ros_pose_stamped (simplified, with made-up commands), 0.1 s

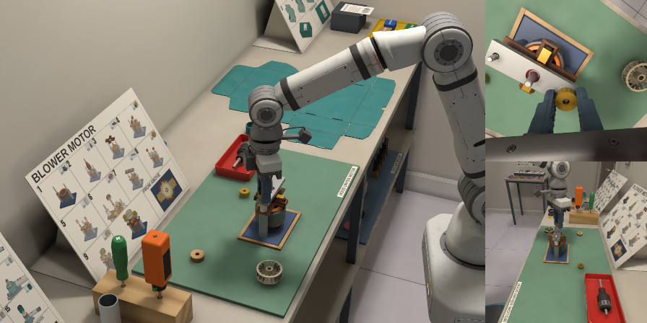R 560 83 139, 0 0 -100, -37 93 0, 24. Camera 421 1345 1067, 12 -82 -55, -99 -14 0
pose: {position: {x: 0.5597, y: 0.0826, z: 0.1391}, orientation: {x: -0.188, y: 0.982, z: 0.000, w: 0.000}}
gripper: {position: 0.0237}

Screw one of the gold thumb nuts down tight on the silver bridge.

pose: {position: {x: 0.5599, y: 0.0825, z: 0.1390}, orientation: {x: -0.189, y: 0.982, z: 0.000, w: 0.000}}
gripper: {position: 0.0387}
